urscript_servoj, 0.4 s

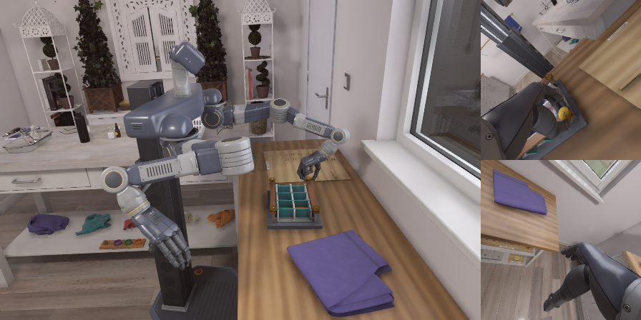R joints 45 103 89 111 -77 -114 -135, 140 -527 201, 0 0 -100, 96 -27 0, 96, tips 15 -12 123, 21 106 124, 4 106 125, -13 107 122, -28 104 102. L joints 11 89 -109 37 121 -113 -154, 511 159 94, -4 1 -100, 100 0 -4, 24, tips 14 -26 124, 23 -66 125, 6 -64 124, -9 -41 57, -22 -42 51. Torso joints 526. Base. Camera 474 -1163 755, -18 90 -40, 98 18 -5
servoj([0.7796, 1.7981, 1.5561, 1.9307, -1.3465, -1.9908, -2.3526]) # right
rq_move(0) # right
set_thumb([0.015, -0.012, 0.123]) # right
set_index([0.021, 0.106, 0.124]) # right
set_middle([0.004, 0.106, 0.125]) # right
set_ring([-0.013, 0.107, 0.122]) # right
set_little([-0.028, 0.104, 0.102]) # right
servoj([0.1886, 1.5503, -1.9012, 0.6445, 2.1115, -1.9766, -2.6811]) # left
rq_move(192) # left
set_thumb([0.014, -0.026, 0.124]) # left
set_index([0.023, -0.066, 0.125]) # left
set_middle([0.006, -0.064, 0.124]) # left
set_ring([-0.009, -0.041, 0.057]) # left
set_little([-0.022, -0.042, 0.051]) # left
set_torso([0.526])
set_base([0.000, 0.000, 0.0000])

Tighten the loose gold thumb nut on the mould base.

servoj([0.7786, 1.8031, 1.5511, 1.9286, -1.3513, -1.9923, -2.3489]) # right
servoj([0.5365, 1.5514, -1.8167, 0.9401, 2.3570, -1.5576, -1.9009]) # left
rq_move(171) # left
set_thumb([0.015, -0.023, 0.124]) # left
set_index([0.024, -0.069, 0.125]) # left
set_middle([0.006, -0.070, 0.125]) # left
set_ring([-0.010, -0.041, 0.062]) # left
set_little([-0.021, -0.040, 0.055]) # left
set_torso([0.523])
set_base([0.000, 0.000, 0.0001])
